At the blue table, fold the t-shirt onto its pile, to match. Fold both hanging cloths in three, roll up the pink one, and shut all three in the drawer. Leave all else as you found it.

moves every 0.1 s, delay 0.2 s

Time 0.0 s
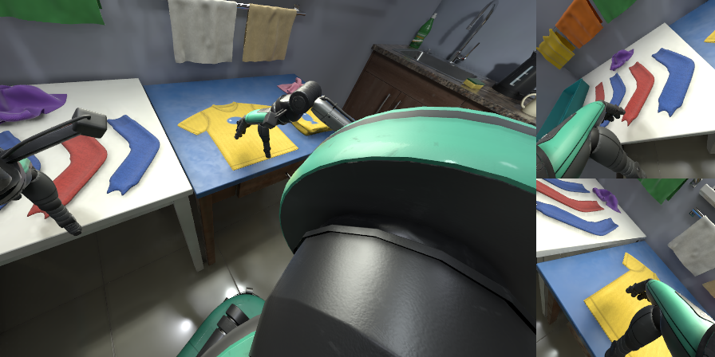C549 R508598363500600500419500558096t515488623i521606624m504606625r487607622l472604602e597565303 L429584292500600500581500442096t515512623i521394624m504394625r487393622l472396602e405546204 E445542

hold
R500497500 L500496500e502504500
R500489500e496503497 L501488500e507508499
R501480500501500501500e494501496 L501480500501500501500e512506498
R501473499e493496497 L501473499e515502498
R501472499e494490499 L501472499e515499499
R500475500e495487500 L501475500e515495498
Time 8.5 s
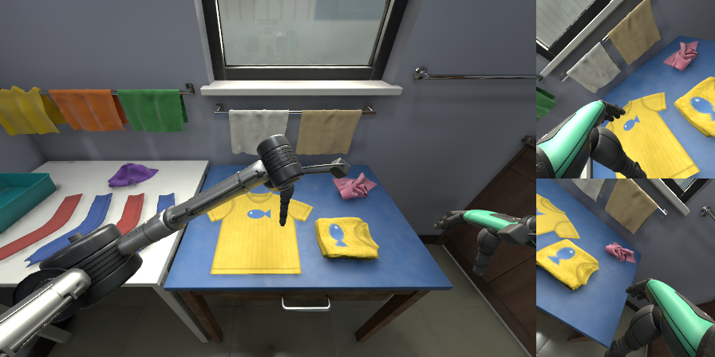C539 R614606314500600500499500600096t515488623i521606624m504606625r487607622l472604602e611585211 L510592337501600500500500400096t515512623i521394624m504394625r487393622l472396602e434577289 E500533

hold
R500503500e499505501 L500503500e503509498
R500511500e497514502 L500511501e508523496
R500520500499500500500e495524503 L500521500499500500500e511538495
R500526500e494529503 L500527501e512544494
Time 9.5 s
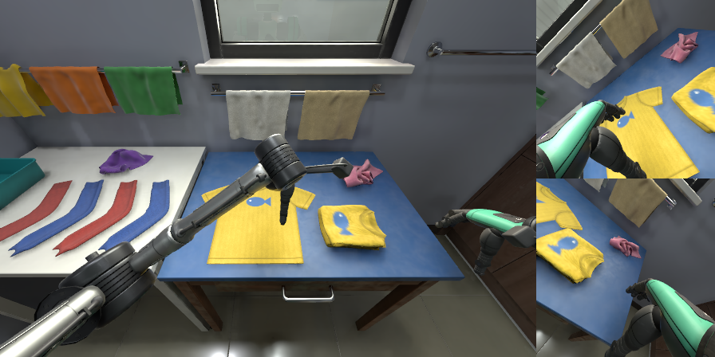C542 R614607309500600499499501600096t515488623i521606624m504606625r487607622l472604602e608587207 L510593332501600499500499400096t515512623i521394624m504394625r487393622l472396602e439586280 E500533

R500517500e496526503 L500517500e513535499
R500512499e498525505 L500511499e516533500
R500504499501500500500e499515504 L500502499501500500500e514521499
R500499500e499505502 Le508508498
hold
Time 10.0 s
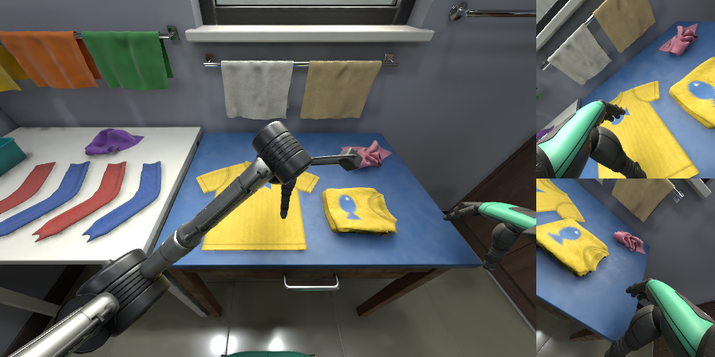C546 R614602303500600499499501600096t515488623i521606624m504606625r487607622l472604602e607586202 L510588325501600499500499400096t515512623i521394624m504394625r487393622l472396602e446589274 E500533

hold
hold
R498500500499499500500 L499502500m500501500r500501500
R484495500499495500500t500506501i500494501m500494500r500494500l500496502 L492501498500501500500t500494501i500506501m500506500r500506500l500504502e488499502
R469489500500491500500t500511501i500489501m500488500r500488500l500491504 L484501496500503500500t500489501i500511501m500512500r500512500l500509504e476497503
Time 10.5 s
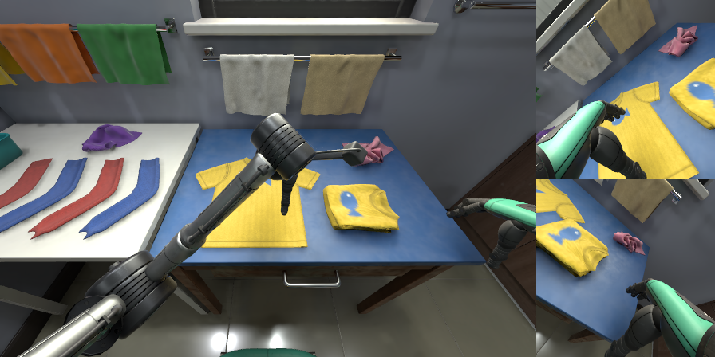C546 R614600302500600500499500600096t515488623i521606624m504606625r487607622l472604602e606586202 L510586325501600500500500400096t515512623i521394624m504394625r487393622l472396602e448590273 E500533

R460486500500488500500t500511501i500488501m500488500r500488500 L479501495500503500500t500489501i500512501m500512500r500512500e470495503
R460487501500488500500t500512500i500488500m500488500r500488500 L479502495500503500500t500488500i500512500m500512500r500512500l500504502e470494501
R461489501500488500500t500512500i500489500m500488500r500488500l501495503 L481502495499503500500t500488500i500511500m500512500r500512500l501505503e474497498
R463491501500488501500t500512500i500489500m500488500r500488500l501490503 L481503496499503500500t500488500i500511500m500512500r500512500l501510503
R463492500500488501500t500512500i500489500m500488500r500488500l500488502 L482503496499503500500t500488500i500511500m500512500r500511500l500512502
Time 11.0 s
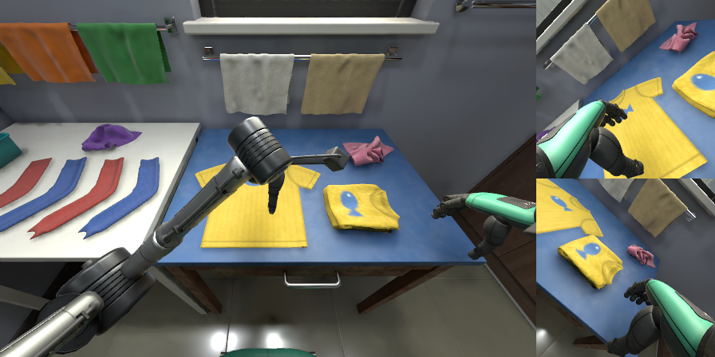C546 R600596302500600500484500599076t515501624i521591626m504592625r488592622l472596606e609585204 L503587323501600501496501400075t515499624i521409626m504408625r488408622l472404606e437589273 E500533

R464492501500488500500i500496500m500498500r500495500l500490501 L482503495500504501500i500504500m500502500r500505500l500510501
R464493501500488500500t500499500i500499500m500499500l500498500 L482503495500503501500t500501500i500501500m500501500l500501500
R466494501500489501500t500502500i500498500m500497500r500498500l500496500 L483504496500503500500t500498500i500502500m500502500r500502500l500504500
R467495501500489501500t500509499i500493499m500496499r500498500 L484504496500503500500t500491499i500507499m500504499
R468496501500489501500t502524495i500486497m500493498 L484505496500503500500t501476495i500514497m500507498
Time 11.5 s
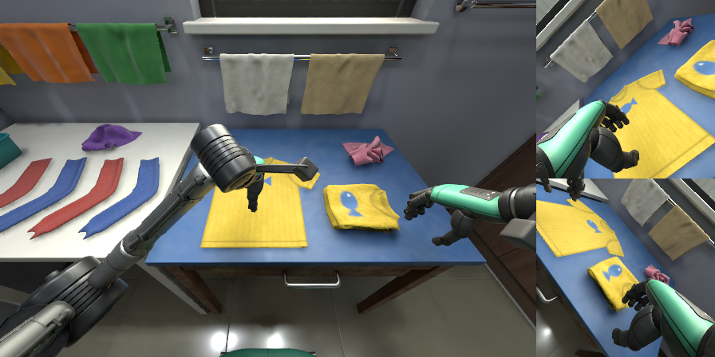C546 R583592303501600500466501594048t515516624i521579626m504580625r488578622l472582609e613582210 L494588321500600500491500400048t515484624i521421626m504420625r488421622l472418609e427590269 E500533

R468497501500489500500t500501500i500499500m500499500 L485505496500503500500t500499500i500501500m500501500
R469497501500490501500t499492501i500505501 L485505496499503500500t500508501i500495501
R471497501500490501500 L486505496499503501500
R472498501500490501500 L487505497500503500500
R473499501500490500500t500498500 L488505497500503500500
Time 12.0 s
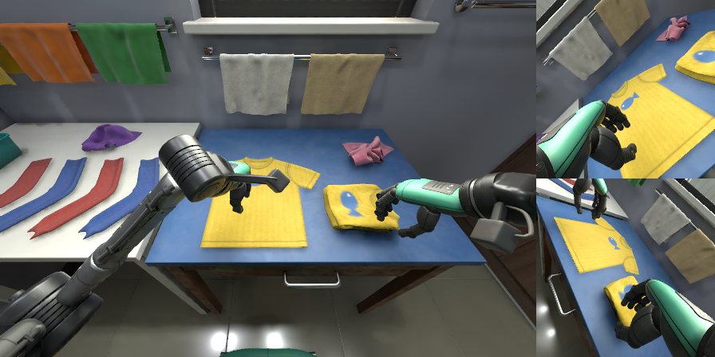C546 R565590303501600499447501585037t515523624i521573625m504575625r488577622l472579609e617578219 L485591318500600500485500401037t515477624i521427625m504425625r488423622l472421609e419591263 E500533

R474499501500490500500 L488505497500502500500
R475499501501491501500 L489505496500502500500
R476500501501491501500 L490505497500503500500
R477501501500491501500 L490506497500503500500
R478501501500491500500 L490506497500503500500
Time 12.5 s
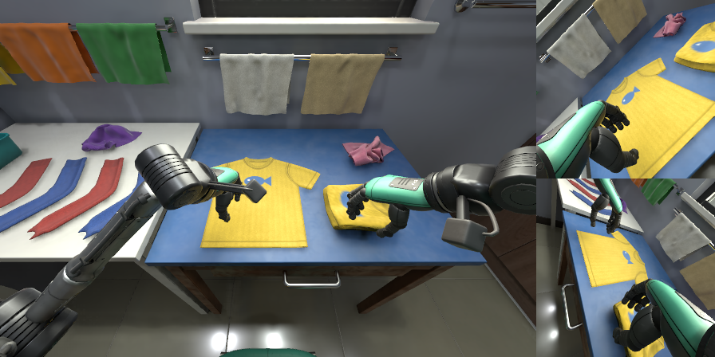C546 R551589303501600499433501574043t515517624i521576625m504576625r488577622l472579609e620573229 L479593317500600500481500402043t515482624i521424625m504424625r488423622l472421609e412591258 E500533

R478503502500491501500 L491507497500502500500
R479505503500491501500 L491507497500502500500
R480507503500492501500 L491508497500503500500
R480508503501492500500 L492509497500503500500
R481511503500492500500 L492509497500502500500
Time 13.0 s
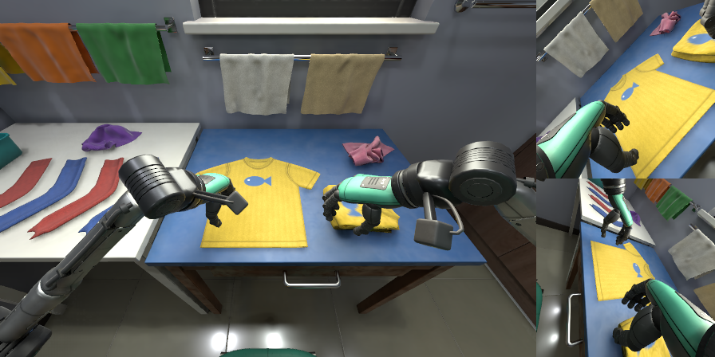C546 R540591304500600499422501563043t515517624i521576625m504576625r488577622l472579609e616576239 L474597315500600500476500403043t515482624i521424625m504424625r488423622l472421609e406590252 E500533

R482512504500492500500 L493510497500502500500
R483514504500493501500 L493510498500503500500
R483515504500493501500 L493510498
R484516505500493500500 L493510498500502500500
R484516505501492500500 L494511497500502500500
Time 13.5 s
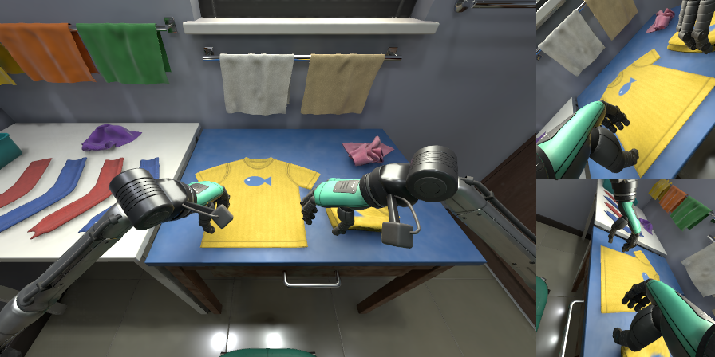C546 R530596306501600499414501552043t515517624i521576625m504576625r488577622l472579609e610581245 L471602314500600500471500404043t515482624i521424625m504424625r488423622l472421609e401589246 E500533

R485517505501493500500 L495512498500503500500
R487519506500493500500 L495512498
R488520506500493500500 L496512498500502500500
R489519505500494501500 L496511498500502500500
R493512503 L498508499
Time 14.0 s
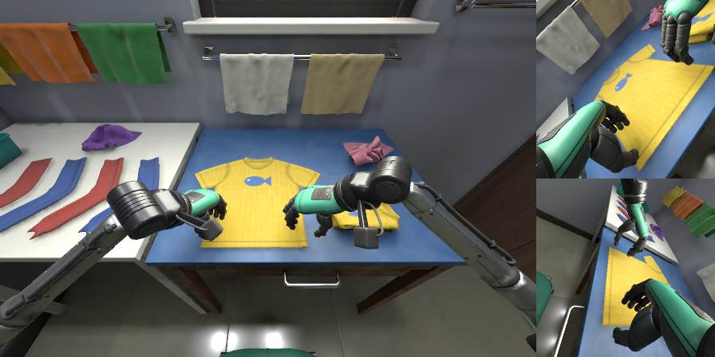C546 R523605309501600499408501540043t515517624i521576625m504576625r488577622l472579609e604585250 L468607313500600500467500405043t515482624i521424625m504424625r488423622l472421609e397588240 E500533

hold
hold
hold
hold
R499502499 L499501500
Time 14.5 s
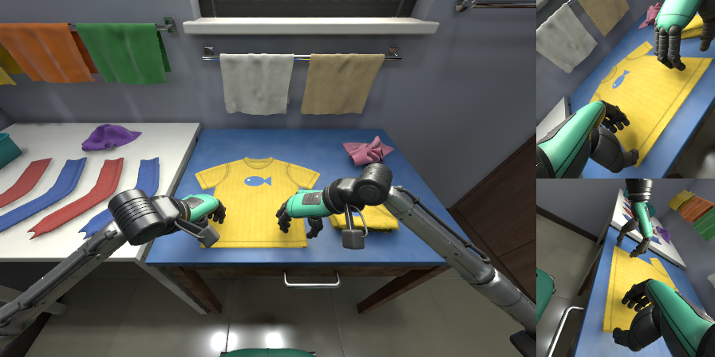C546 R520610310500600499406500535043t515517624i521576625m504576625r488577622l472579609e602587250 L467611313500600500466500406043t515482624i521424625m504424625r488423622l472421609e396587238 E500533

R497504499 L499503500
R496505499 L498506500
R496506499 L498507500
R497506498 L498506501
R497505498 L499504500
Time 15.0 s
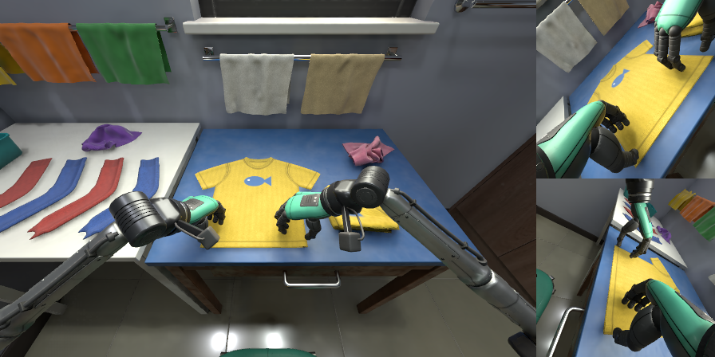C546 R519612310500600499406500535043t515517624i521576625m504576625r488577622l472579609e601588250 L466612313500600500466500406043t515482624i521424625m504424625r488423622l472421609e395587237 E500533

L500502500
L500501500
R500500500
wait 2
R500501500 L500501499
R500502500 L500502500
